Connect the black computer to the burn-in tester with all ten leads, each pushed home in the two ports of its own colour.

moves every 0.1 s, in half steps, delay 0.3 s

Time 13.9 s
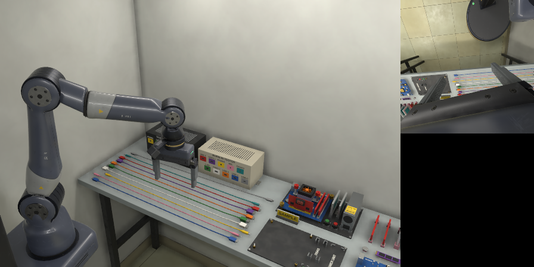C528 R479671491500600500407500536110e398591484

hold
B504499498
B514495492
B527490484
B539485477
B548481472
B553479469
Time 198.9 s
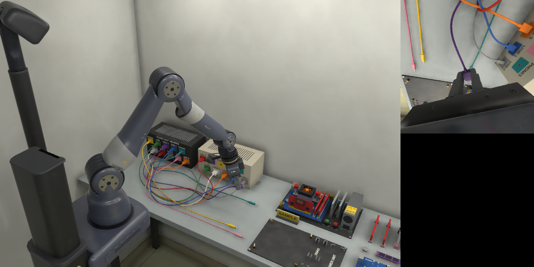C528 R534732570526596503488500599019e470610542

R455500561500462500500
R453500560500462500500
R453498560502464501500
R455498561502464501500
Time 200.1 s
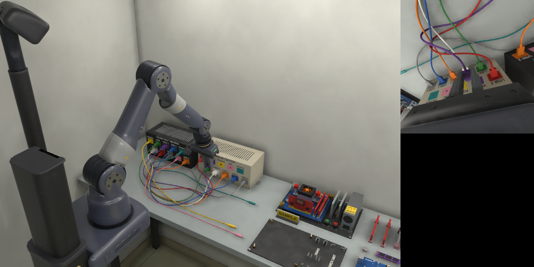C528 R506733608515597521418500557019e460611558

R502500501
hold
hold
R500498500
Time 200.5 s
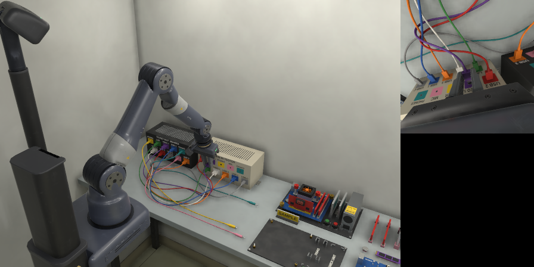C528 R506735611514597521416500554019e461612559

R502496501
R502496504
R505498508
R506500509
R508498510
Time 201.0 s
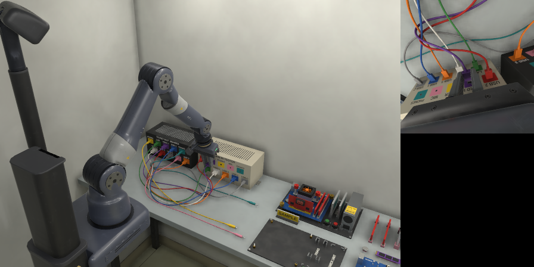C528 R507735611514597521416500555019e461613560

R508498513
R511498517
R514498519
R516500523
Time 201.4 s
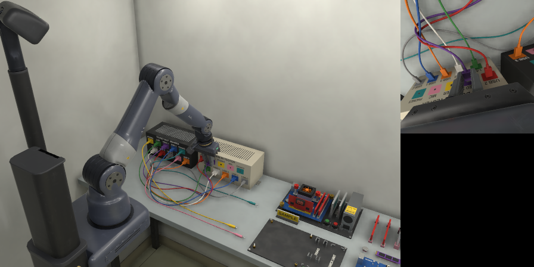C528 R508735613514597520416500555019e462614561

R514500519
hold
R508498510
R502500504
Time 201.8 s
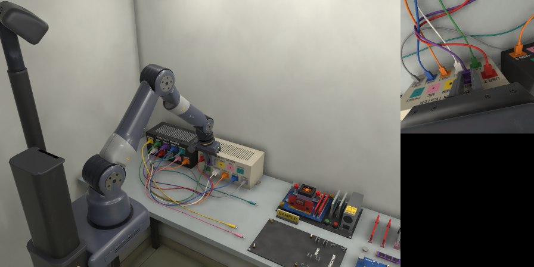C528 R508735614513597520416500554019e462615561

R500498500
R498498496
R498498496
hold
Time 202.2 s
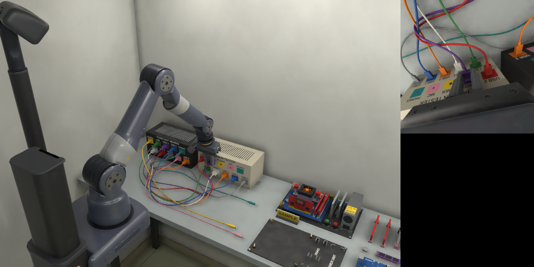C528 R508735614514597521416500555019e462614561

R498498496
hold
R498498496500500500510
R498498496500500500508
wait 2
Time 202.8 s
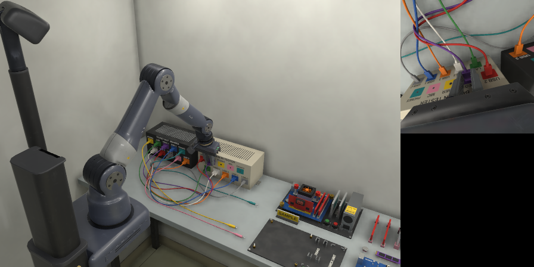C528 R508735614514597522416500555020e462614561

R499496497
R497484493
R494470487500502500500
R498460470500516500500
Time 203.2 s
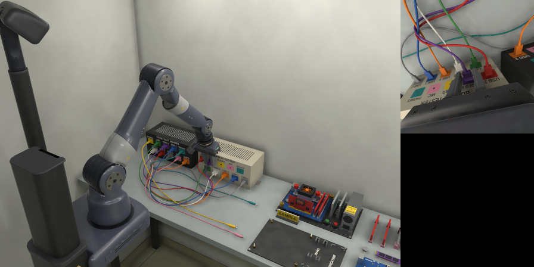C528 R508735613514597521416500555027e462614560

R504460450500532500500
R515472429500538500500
R524488415500538500490
R531496408500538500500
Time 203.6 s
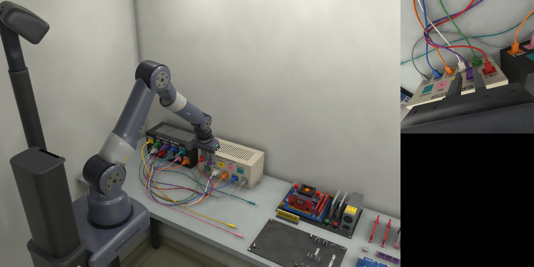C528 R508728609516597520421500562027e459610557

R532500407500538500500
R531500408500538500500
R530500407500538500500
R530498407500538500500
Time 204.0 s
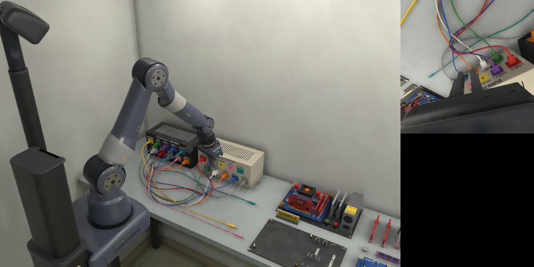C528 R515725588522597514445500584017e459604546

R530498407500538500500
R530500407498540499500
R531500408498538499500
R531498408498538499500
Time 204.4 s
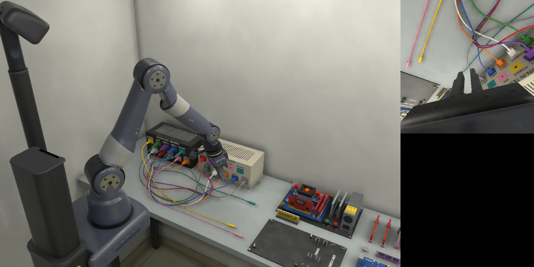C528 R522725568525597508472499596017e461602538

R530498407499538502500
R531502408500538500500
R532508411498538499500
R529522416498538499500
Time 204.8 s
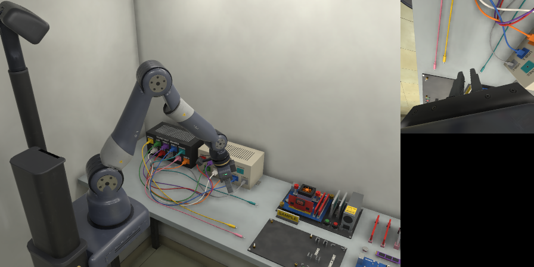C528 R528725550526597501497500600017e463602532

R529538423500540500500
R524552444500538500500
R519556467498538499500
R512548486498538499500
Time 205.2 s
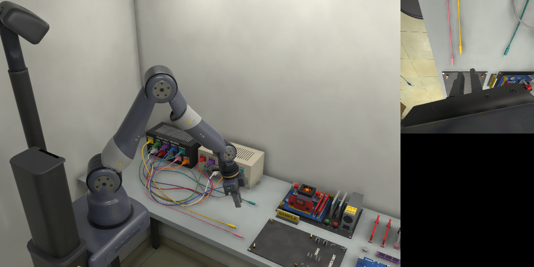C528 R536730530525597493530499595017e471606524

R504536493500536500500
R501520498500522500500
hold
hold
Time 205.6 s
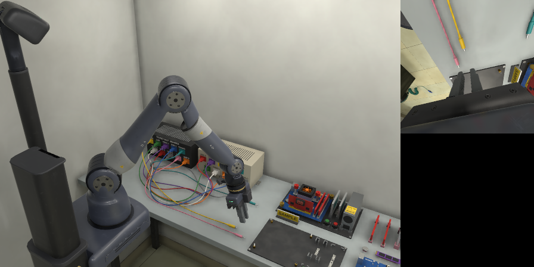C528 R539740525522597487553500585017e478612525

R498498499
hold
hold
R499498502
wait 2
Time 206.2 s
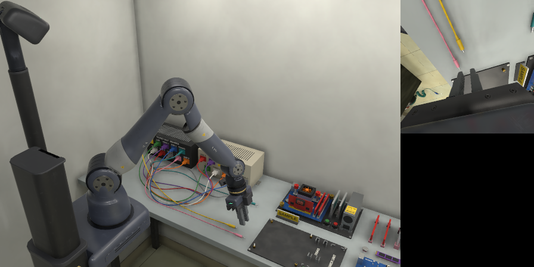C528 R539742525521597485558500582017e481614525

hold
R487498508500496500500
R474496519500492500500
R465496525500492500500
R463500528500490500500
R465502527500490500500
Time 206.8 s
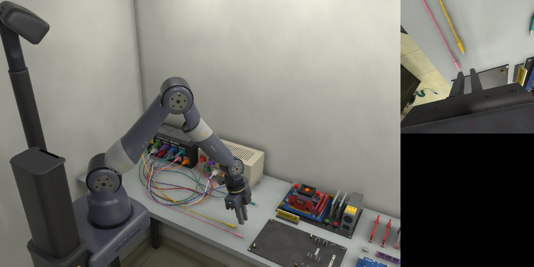C528 R536741527522597486555500583017e479613526

R470502521500492500500
R482502512500494500500
R493500503
hold
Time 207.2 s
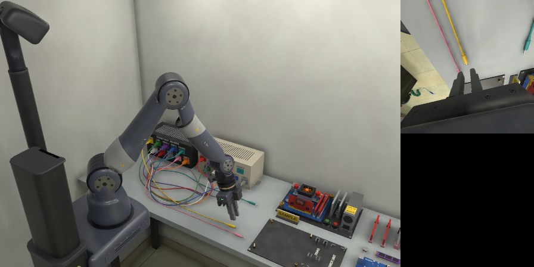C528 R529742532523597487550500587017e477611529

hold
R497524501500502500500
R494546501500504500500
R494546501
R497532501
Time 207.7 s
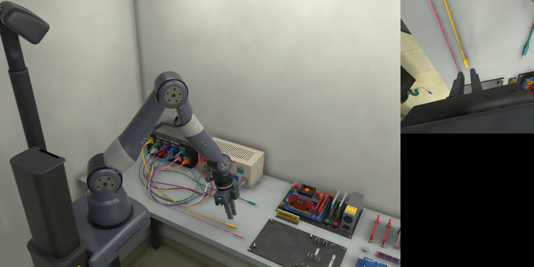C528 R528742533523597488549500587017e477612530

R498522499
R498518499
R500514500
R500510500
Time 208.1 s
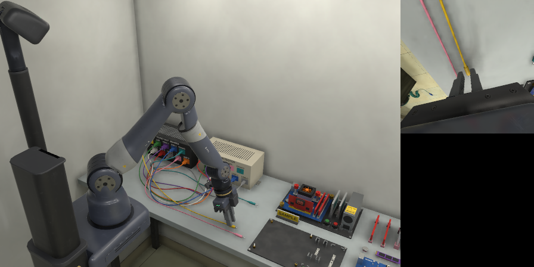C528 R527751533522597487550500587017e482617532

R500506500
hold
hold
R498502499500500500483
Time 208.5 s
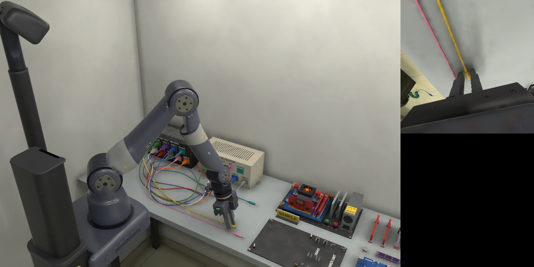C528 R527754533523597487550500587017e484619532

hold
hold
hold
hold
hold
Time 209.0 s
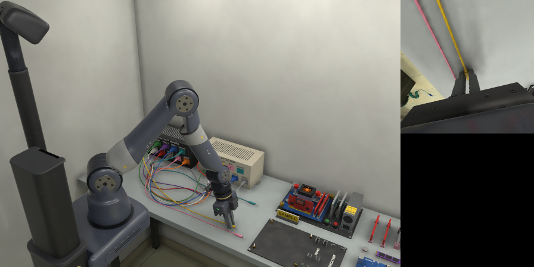C528 R527754533523597487550500587009e484619532

R498488499
R498472499500498500500
R500452500500484500500
R498438503500472500500
R495432511500466500500
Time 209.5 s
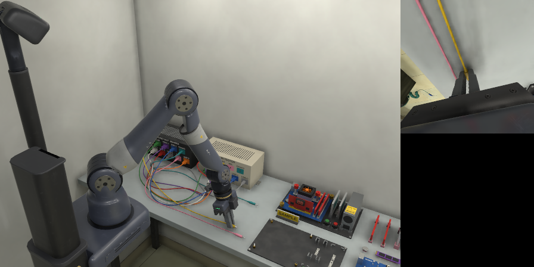C528 R527751533523597487549500587009e482617532

R495434523500464500500
R493446541499464502500
R491460554499464502500
R489476564500464500500
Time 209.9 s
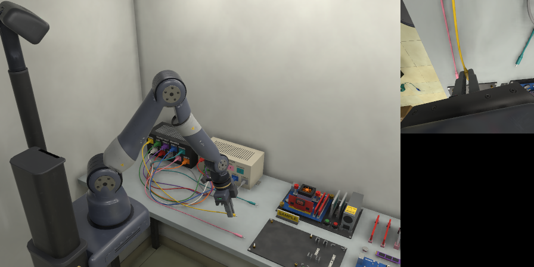C528 R527738536525597493527500596009e472607529

R487488568500464500500
R487496571502464501500
R487500571502464501500
R487500571500464500500
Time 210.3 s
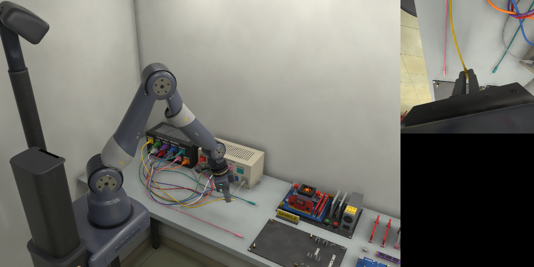C528 R525732547526597498503501600009e466604532

R487500571501464498500
R487500571502464501500
R486500569502464501500
R487498571500464500500
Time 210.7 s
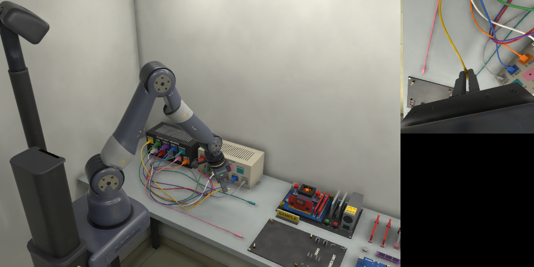C528 R521732565525597507472501596009e464605539

R487498571500464500500
R487500571502464501500
R487500568502464501500
R488498569501464498500
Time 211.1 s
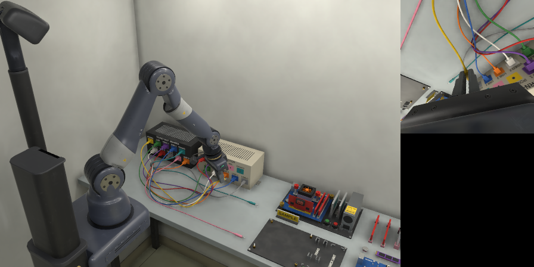C528 R519732579522597512450501587009e464606544

R488500569501464498500
R492504559502464501500
R499510549502468501500
R504512531500480500500
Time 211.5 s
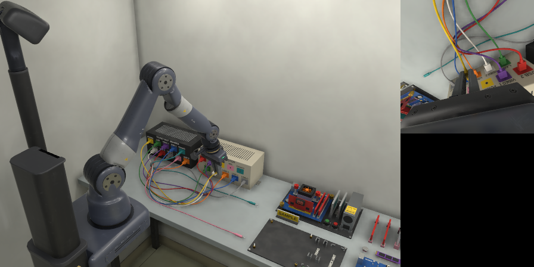C528 R516732594518597518428501570009e464609550

R505512515
R504506505
hold
hold
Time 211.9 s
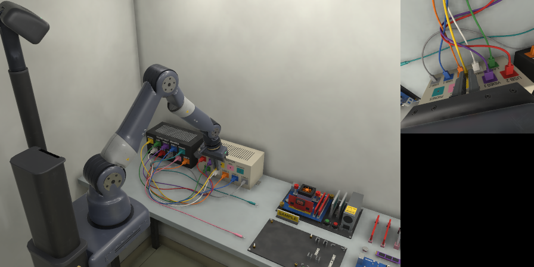C528 R516734604514597521416500555009e466613555

hold
hold
R499498497
hold
R499498497
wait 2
R500498500
R502498504
R503498507
R505498508
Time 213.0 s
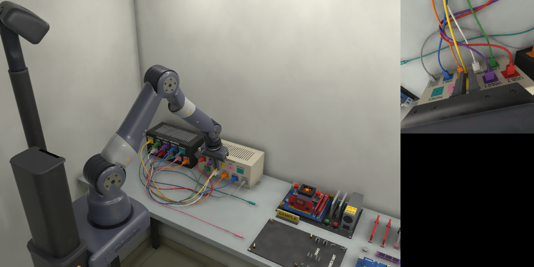C528 R516735604514597521416500555009e466614555

R506498509
R508498510
R508498513
R511498517503500499500
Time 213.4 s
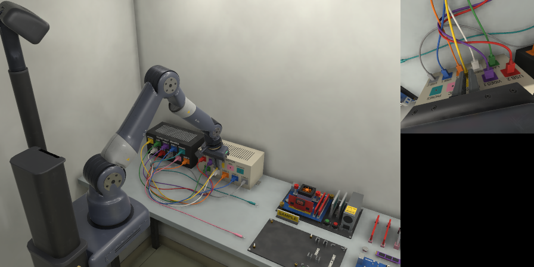C528 R517735605514597521416500555009e467614556

R512498518
R516500520
hold
hold
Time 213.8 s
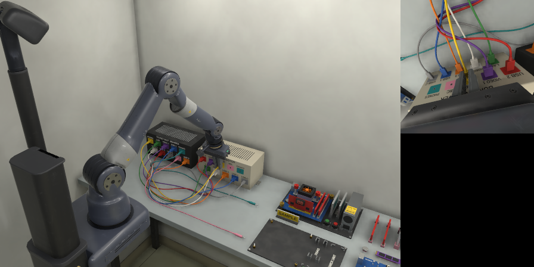C528 R518735607513597520416500555009e468616557

R507498507
R503498502
R499498497
R499498494
